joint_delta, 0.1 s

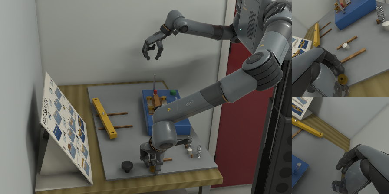R joints -12 42 -5 129 26 -71 26, 479 -330 209, 0 -1 -100, 100 0 0, 27, tips 17 25 123, 25 68 124, 6 69 124, -13 40 66. L joints 40 69 -72 81 126 -38 -80, 501 342 29, 0 1 -100, -36 93 1, 34, tips 17 -22 123, 26 -72 125, 6 -72 125, -13 -40 67. Torso joints 852. Base. Camera 591 1430 840, -4 -90 -44, -100 3 3

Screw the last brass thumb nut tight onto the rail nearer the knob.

R500500500500500500500501t500500500i500501500m500500500r500500500 L501501500501500501501495t500496501i499506500m500505500r500500499
